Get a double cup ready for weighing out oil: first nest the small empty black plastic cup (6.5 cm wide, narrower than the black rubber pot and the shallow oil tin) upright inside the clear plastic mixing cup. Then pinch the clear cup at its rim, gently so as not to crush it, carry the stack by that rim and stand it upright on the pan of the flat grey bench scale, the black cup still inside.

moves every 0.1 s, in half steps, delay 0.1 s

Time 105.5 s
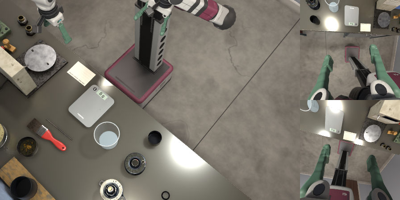C568 R420751420500600500424500565100e427715477 L508743426467593486412475540100e575723424

hold
L498500497
L488506482498498504500
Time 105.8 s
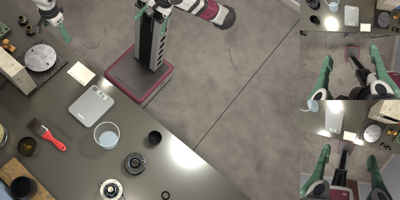C568 R420751420500600500424500565100e427715477 L508743426467593486412475540100e575723424

L476516456495494508500
L466526425493492512500
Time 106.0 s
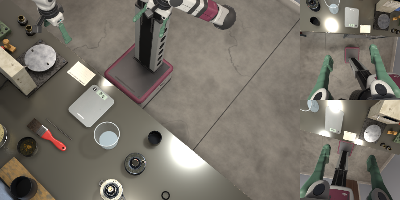C568 R420751421500600500424500565100e427714477 L505745422465592484412473539100e575725423

L459542396489488512500
L464560371482484512500
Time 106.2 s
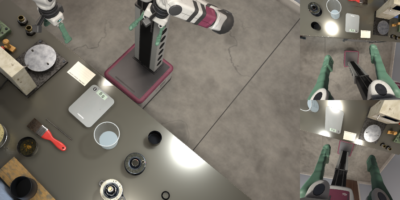C568 R420751421500600500424500565100e427714477 L501750411462590479412471536100e573730419

L477578353478482510500
L500596345473480503500
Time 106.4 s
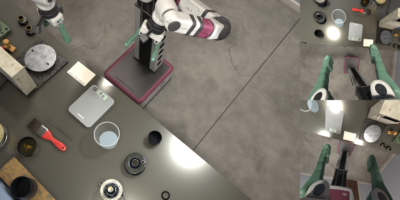C568 R420751420500600500424500565100e427714477 L498756399460587472411470534100e573732419

L525612351469480496500
L551622365469482489500
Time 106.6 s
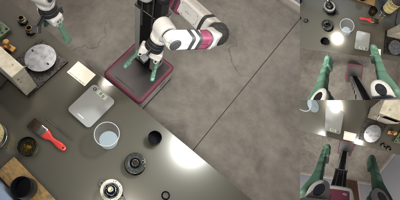C568 R420751420500600500424500565100e427714477 L500771378464583458408474529100e574743418

L569622386469484482500
L577612410473488477500
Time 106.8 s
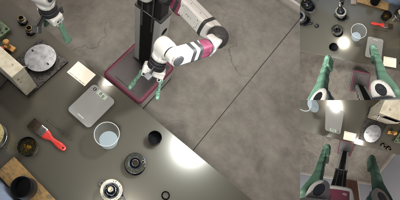C568 R420751420500600500424500565100e427714477 L506781367470581450406481526100e575747418

L576594437479492478500
L562570460484494482500
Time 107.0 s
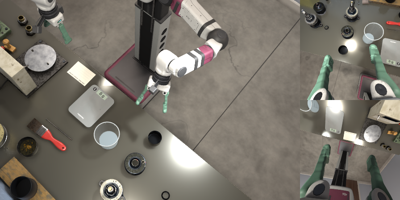C568 R420751420500600500424500565100e427714477 L514793358478579442403491524100e577753420

L540542481490496488500
L517518494
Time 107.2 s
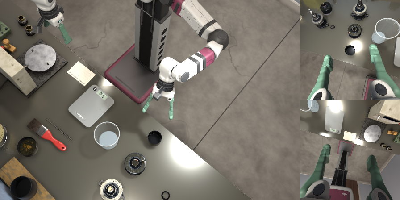C568 R420751420500600500424500565100e427714477 L520800355484577438403498523100e579756422

L502502499499500498500
hold
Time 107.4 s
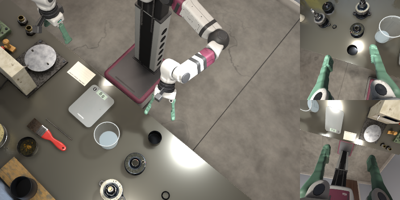C568 R420751420500600500424500565100e427714477 L522801354485576437403499523100e579757422

L500500500
hold
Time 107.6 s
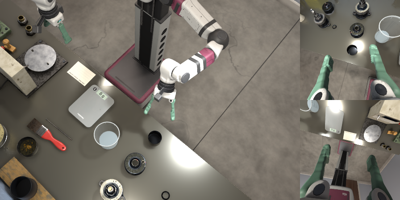C568 R420751420500600500424500565100e427714477 L521801354485576437403500523100e579757422

R501506502e497512499 L501506502e500508500
R501520502e497526499 L501520502e500522500
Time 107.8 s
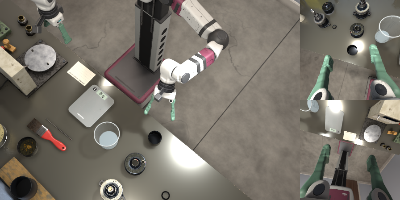C568 R420751420500600500424500565100e427714477 L521802354485576437403500523100e579757422

R500538500e497540499 L500536500e500538500
R500548500e495554496 L499548498e498548501
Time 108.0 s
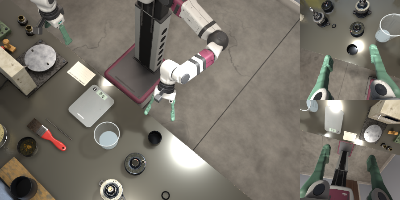C568 R420754420500600500424500565100e427717477 L522805355485576437403500523100e579760422

R500554500e492560495 L499554498e498554501
R500550500e496552498 L500548500e500548500
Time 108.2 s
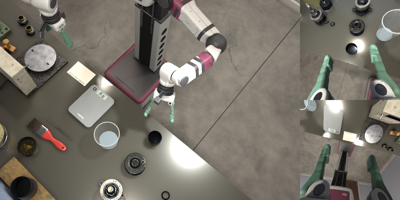C568 R420760420500600500424500565100e426723477 L521811354485577437403500523100e579765422

R499546503e500544500 L501544502e500544500
R500536504e501536502 L501536502e500540500
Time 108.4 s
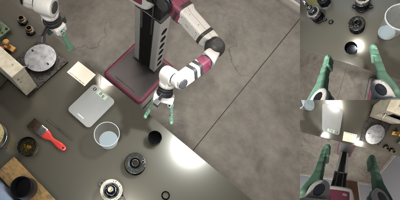C568 R420766420500600501424500565100e426729477 L521816354485577437403500523100e579771422

R500524504e508518505 L499524503e499528498
Re507502503
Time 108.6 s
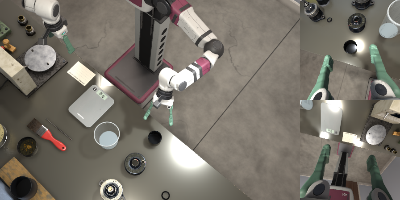C568 R420769420500600500424500565100e426734477 L521820354485577437403500523100e579775422

R500500500
hold
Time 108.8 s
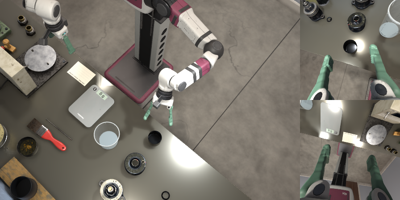C568 R420770420500600500424500565100e427734477 L521820354485576437403500523100e579777422

hold
L499510491503500498460
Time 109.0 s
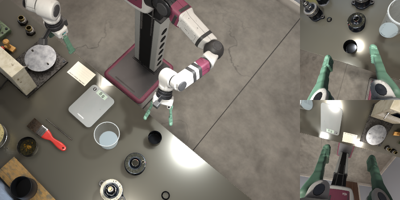C568 R420770420500600500424500565100e427734477 L521820355485576437403500523100e579776422

L498520482508500497460
L496528476512500497460
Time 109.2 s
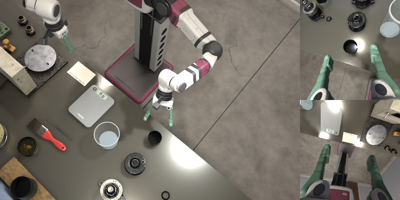C568 R420770421500600500424500565100e427734477 L521822353486578439403500523100e578778422

L495534470515500497500
L495536467517498496460
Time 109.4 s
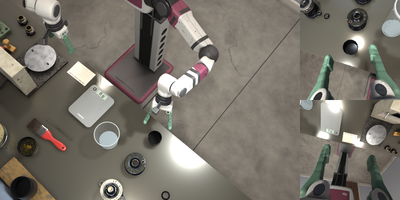C568 R420770420500600500424500565100e427734477 L521825350487581443403500523095e575783420

L497536469516498495460
L495536470516500495460
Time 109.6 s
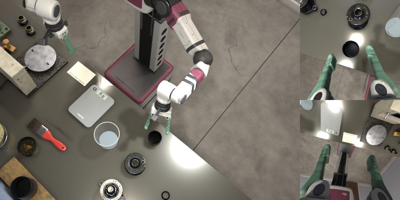C568 R420770420500600500424500565100e427734477 L521829346488585449402500522078e570788418

L496534472514500496460
L496526479511500498460
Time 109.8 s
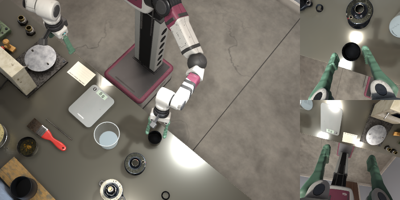C568 R420770420500600500424500565100e427733477 L520835342490589456403500522056e561793414

L497518485508500497460
L498508494503498498466
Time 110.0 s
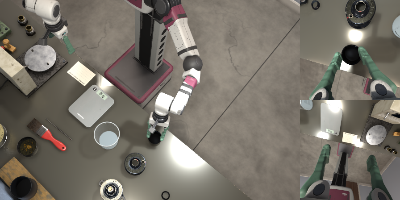C568 R420770420500600500424500565100e427733477 L520836341490590458403500522042e559793413

hold
hold
